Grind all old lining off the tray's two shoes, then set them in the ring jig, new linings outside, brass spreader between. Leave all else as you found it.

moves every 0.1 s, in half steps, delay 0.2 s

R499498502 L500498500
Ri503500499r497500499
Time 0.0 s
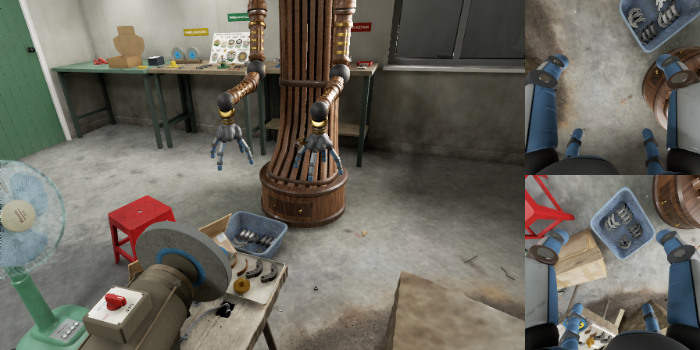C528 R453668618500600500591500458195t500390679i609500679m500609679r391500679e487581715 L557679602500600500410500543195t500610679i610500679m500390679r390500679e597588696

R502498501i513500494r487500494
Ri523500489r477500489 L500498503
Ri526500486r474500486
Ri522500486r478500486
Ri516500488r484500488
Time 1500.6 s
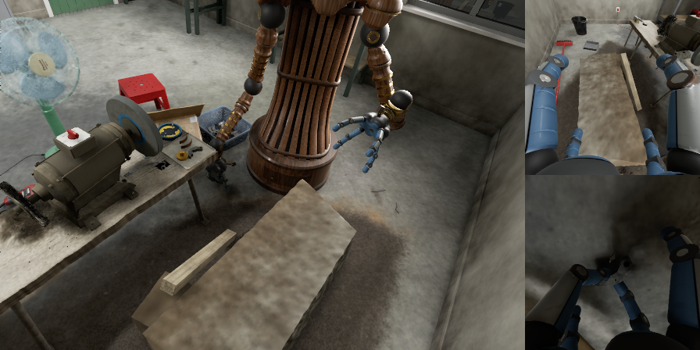C545 R472859586500600500426500433012t500484678i616500677m501516677r384500677e520726654 L613680469433550445430434526195t500610679i610500679m500390679r390500679e703712575

Rt500524484
hold
R504494500500498500500
R527472491500490500500e490492526
R552450481500482500500e488486545
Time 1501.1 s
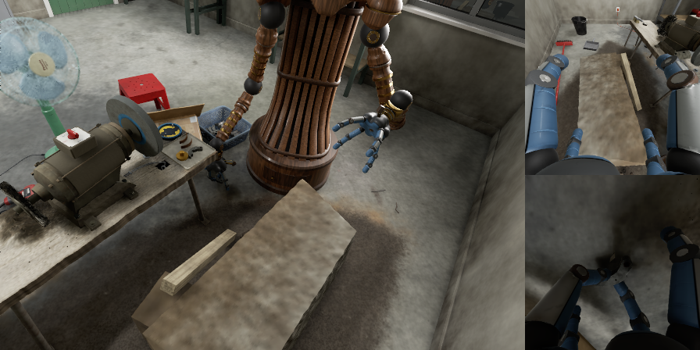C545 R473858586500600500426500433012t500484678i616500677m501516677r384500677e520726655 L613680469433550445430434526195t500610679i610500679m500390679r390500679e703712575

R566440478500478500500
R568438478501478498500
R566438478501478498500
R566438478499476497500
R566440478499476497500i500500501m497466475
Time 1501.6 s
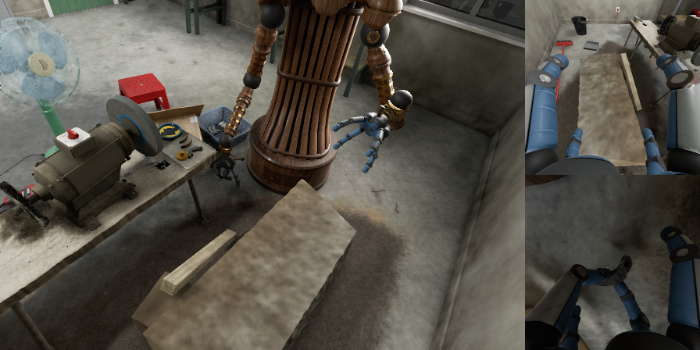C545 R489843580500600500440500420012t500484678i616500676m501516677r384500677e518722666 L613680469433550445430434526195t500610679i610500679m500390679r390500679e703712575

R561444480501480498500
R538464489501488498500
hold
R500500500
R498500499500500500500
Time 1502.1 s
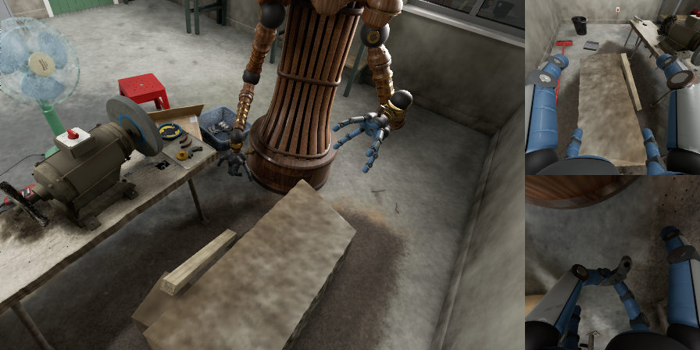C545 R501832576500600500452500412012t500484678i616500677m501516677r384500677e516720670 L614680469433550445430434526195t500610679i610500679m500390679r390500679e703712575

hold
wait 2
R500498500
R500496500 L499496502
R500492500 L499492502
R500486500e494486500 L499486502e500488500
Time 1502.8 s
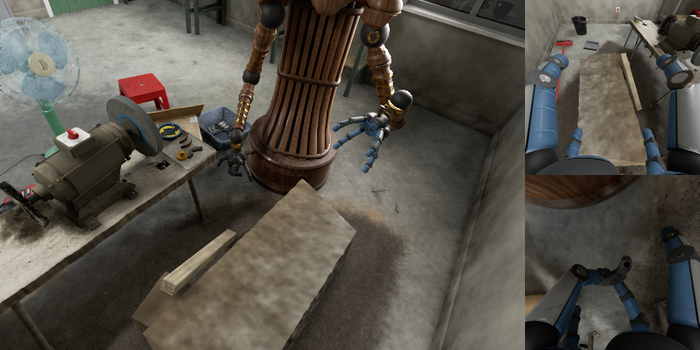C545 R501832576500600500453500412012t500484678i616500677m501516677r384500677e516720670 L613680469433550445430434526195t500610679i610500679m500390679r390500679e703712575

R500478500e494476500 L499478502e499478504
R500472500e498470499 L501472503e499472504
R500468500e500468500 L501468503e499468502
R500460500e500462500 L500460500e501462498
R500454500e499458502 L500454500e501456496
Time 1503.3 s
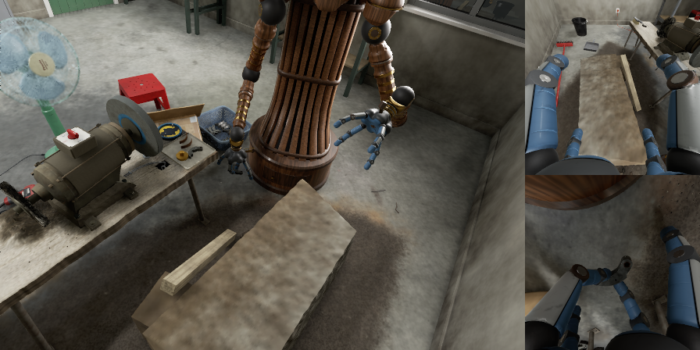C545 R501825576500600500453500412012t500484678i616500677m501516677r384500677e515714670 L614672470433550445430434526195t500610679i610500679m500390679r390500679e703706575

R499450502e501456503 L499448502e503454493
R499450502e501458503 L499448502e502454494
R500452500e499458502 L499454502e501456496
R502458501e500460500 L501458503e500460500
R500460500e500460500 L501458503e499460502
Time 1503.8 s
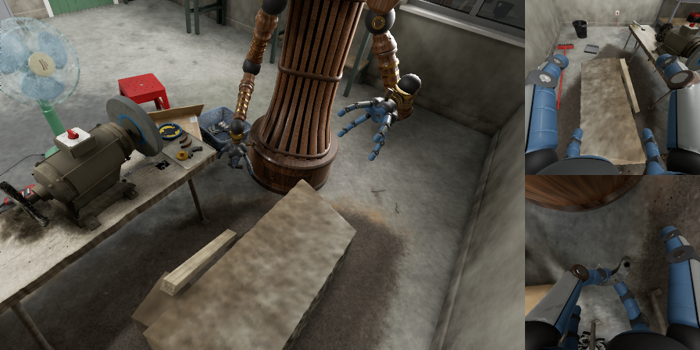C545 R501813576500600500452500412012t500484678i616500677m501516677r384500677e515702671 L613661469433550445430434526195t500610679i610500679m500390679r390500679e704694574

R500458500e500460500 L500458500e499460502
R500456500e500458500 L500458500e500458500
R499456502e500458500 L499456502e500458500
R499456502t501524484m496467475e500458500 L501454503e500458500
R500458500e500458500 L499458502e500460500
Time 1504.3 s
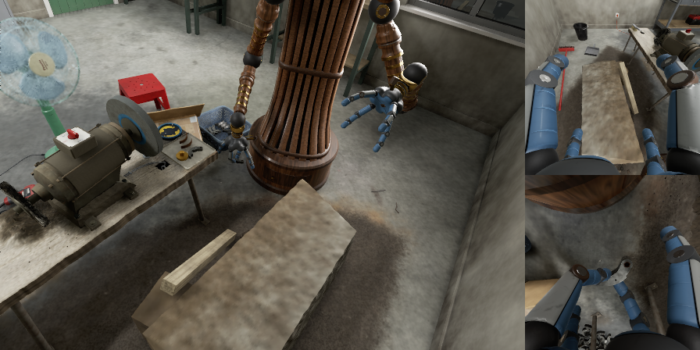C545 R501801576500600500453500412012t500484678i616500677m501516677r384500677e515691671 L614649469433550445430434526195t500610679i610500679m500390679r390500679e704682574

R500458500e500460500 L499458502e501458498
R500458500e500460500 L499458502e500460500
R500458500e500460500 L501458503e499460502
R499460502t501524484m499467476e500460500 L501460503e499460502
R499460502e500460500 L499460502e500460500
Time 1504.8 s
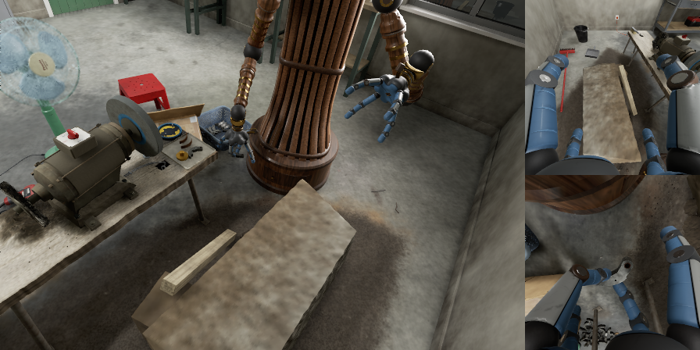C545 R501790576500600500452500412011t500484678i616500677m499515677r384500677e515680671 L614638469433550445430434526195t500610679i610500679m500390679r390500679e704671574

R500460500e500460500 L499458502e498460499
R500456500e502460501 L499456502e501458498
R500456500e502460501 L499456502e501458498
R501458503e500460500 L499458502e500460500
R502460501e500460500 L499460502e497460501
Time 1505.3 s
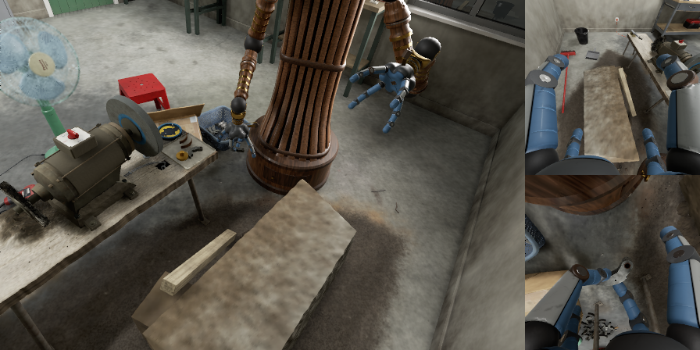C545 R501779576500600500452500412011t500484678i616500677m499515677r384500677e516669671 L614627469433550445430434526195t500610679i610500679m500390679r390500679e704660574

R500460500e501460498 L499460502e497460501
R500456500e500458500 L501456503e500458500
R499454502e500458500 L501454503e501458498
R499458502e500458500 L499458502e500458500
R499458502e501458498 L499458502e500458500
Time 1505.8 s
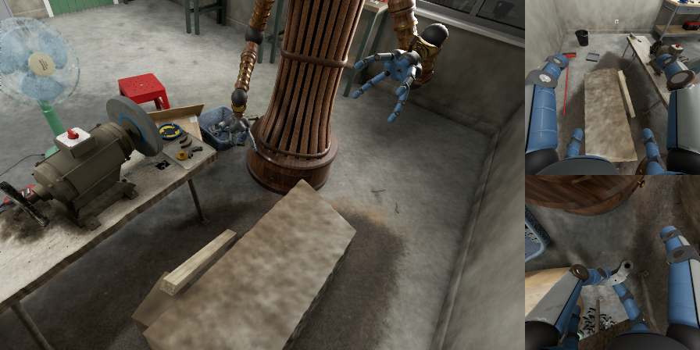C545 R501768576500600500453500412011t500484678i616500677m499515677r384500677e515658671 L614616469433550445430434526195t500610679i610500679m500390679r390500679e704649574

R500458500m500467477e501458498 L499456502e500458500
R500458500e501458498 L499456502e500458500
R500456500e500458500 L499456502e500458500
R500454500e499458502 L501456503e500458500
R499458502e500458500 L500458504e499460502
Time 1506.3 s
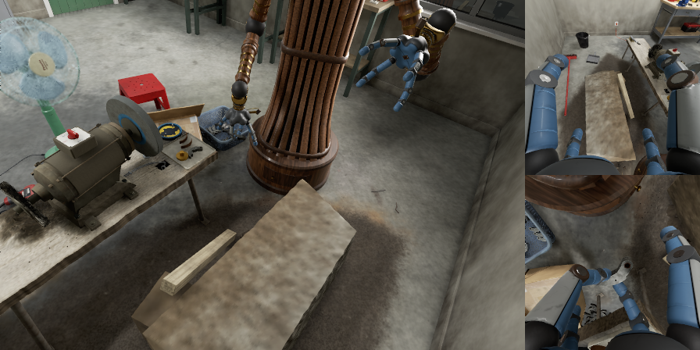C545 R501757576500600500452500412011t500484678i616500677m499515677r384500677e516646671 L613604469433550445430434526195t500610679i610500679m500390679r390500679e704637574

R499458502e500458500 L499458502e500458500
R500456500e500458500 L499456502e501458498
R500456500e500460500 L499458502e498460499
R499458502e500460500 L499458502e500460500
R499460502e500460500 L499458502e500460500
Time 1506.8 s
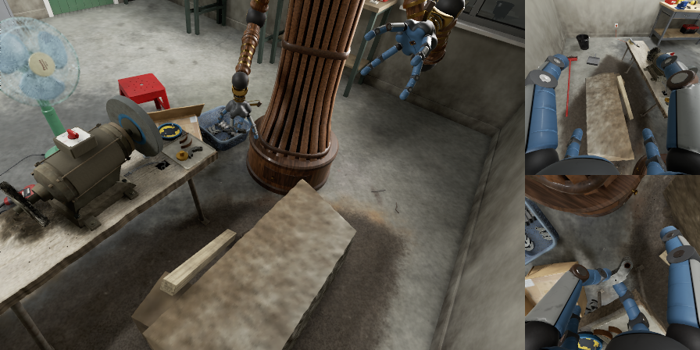C545 R501745576500600500453500412011t500484678i616500677m499515677r384500677e515635671 L614593469433550445430434526195t500610679i610500679m500390679r390500679e703626574

R500464500e501460498 L501462503e497462503
R500470500m501468476e502462494 L501470503e494466511
R500476500e501472496 L499478502e495474507
R501484503e500484500 L499486504e497486501
Re499494502 L499492504e501494498
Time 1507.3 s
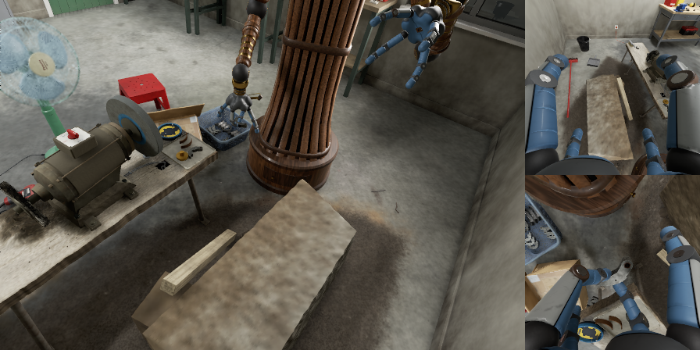C545 R501737576500600500452500412011t500484678i616500677m500515677r384500677e516625670 L614584469433550445430434526195t500610679i610500679m500390679r390500679e703617575

R500494500
Rm498472479 L499496502
hold
R499498502
hold
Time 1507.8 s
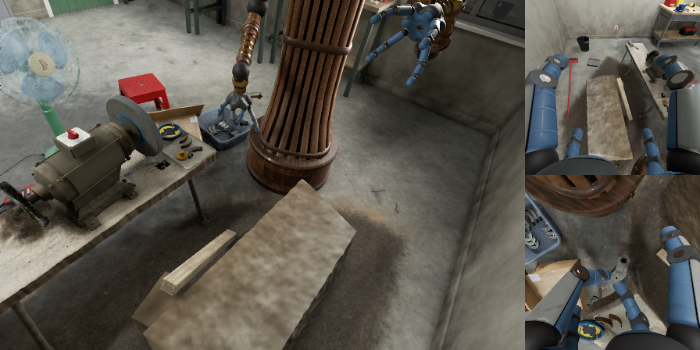C545 R501736576500600500453500412007t500486677i616500677m501513675r384500677e516624670 L614584469433550445430434526195t500610679i610500679m500390679r390500679e703616575

R499464502498490499500
R501410503497476501500
R501374503497466501500
R501368503497464501500e461474537
R499368502499462502500e457476529
R499368502499462502500m497471480e460478521
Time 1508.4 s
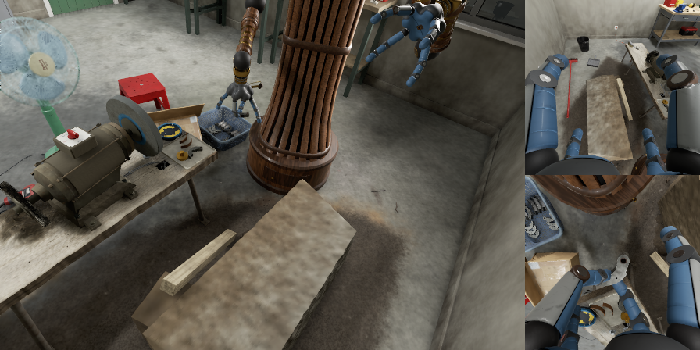C545 R501716576499600498470498405008t500486677i616500677m501513676r384500677e510619679 L614584469433550445430434526195t500610679i610500679m500390679r390500679e703616575

R500368500499464502500e463480514
R502368501499464502500e461484507
R501368503499464502500e462488499
R499368502499464502500e465494491
R499402502499472502500
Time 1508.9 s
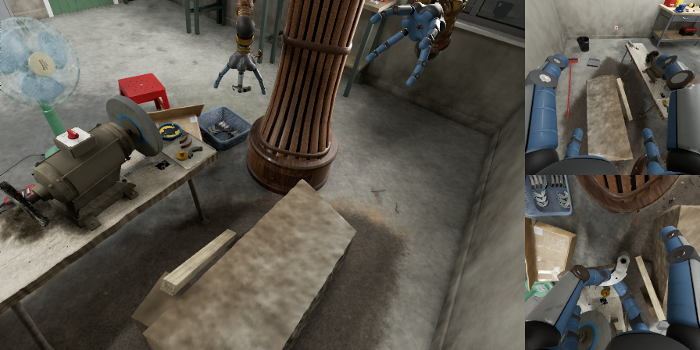C545 R501680576498600496504496400008t500486677i616500677m501513676r385500677e499613683 L613584469433550445430434526195t500610679i610500679m500390679r390500679e703616575

R499456502
hold
hold
hold
hold
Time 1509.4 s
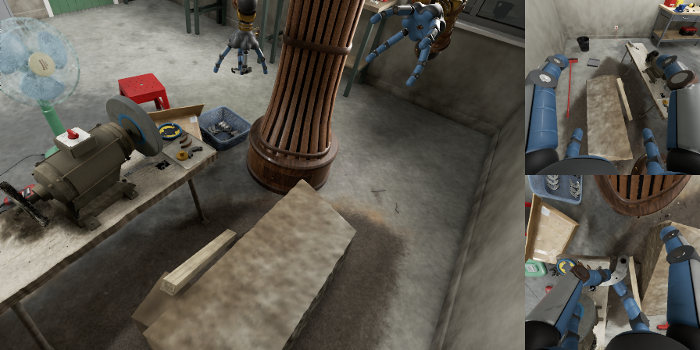C545 R501664576498600495520496402008t500486677i616500677m501513676r384500677e496613682 L613584469433550445430434526195t500610679i610500679m500390679r390500679e703616575

B501499500
B506494500
B514486500
B524476500
B532467500
B537456496
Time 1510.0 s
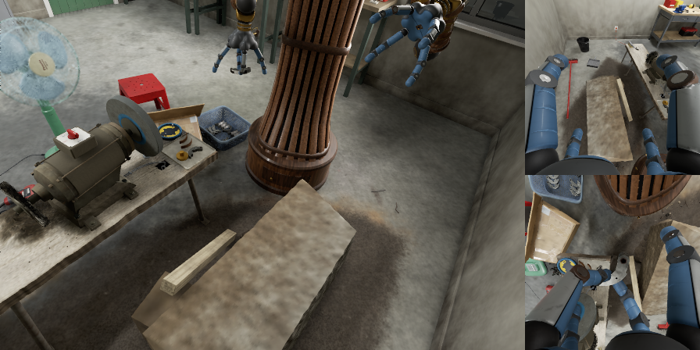C545 R498664573497600495520495402008t500486677i616500677m501513676r384500677e490613676 L611583467433549445430434526195t500610679i610500679m500390679r390500679e698616571

B539450494
Rt501523484m496471480 B542452498
B542456501
B540463504
B535471504
